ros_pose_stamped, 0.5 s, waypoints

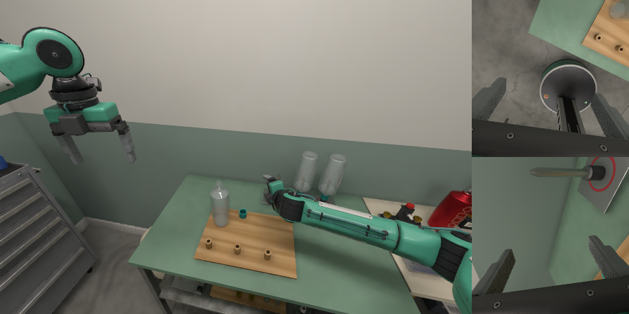R 710 -177 180, 89 12 -44, -41 -23 -89, 96. L 514 274 479, 0 0 -100, 0 -100 0, 110. Base. Camera 145 -5 706, 84 -5 -54, -6 -100 0
right_pose: {position: {x: 0.7101, y: -0.1770, z: 0.1796}, orientation: {x: -0.684, y: 0.501, z: -0.382, w: 0.367}}
right_gripper: {position: 0.0955}
left_pose: {position: {x: 0.5140, y: 0.2739, z: 0.4789}, orientation: {x: -1.000, y: 0.000, z: 0.001, w: 0.000}}
left_gripper: {position: 0.1100}
base: {forward: 0.0000, left: 0.0000, turn_left: 0.000}

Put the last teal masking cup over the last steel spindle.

right_pose: {position: {x: 0.7110, y: -0.1341, z: 0.1584}, orientation: {x: -0.862, y: 0.259, z: -0.361, w: 0.243}}
left_pose: {position: {x: 0.5138, y: 0.2738, z: 0.4791}, orientation: {x: -1.000, y: 0.000, z: 0.001, w: 0.000}}
base: {forward: 0.0001, left: 0.0000, turn_left: 0.000}
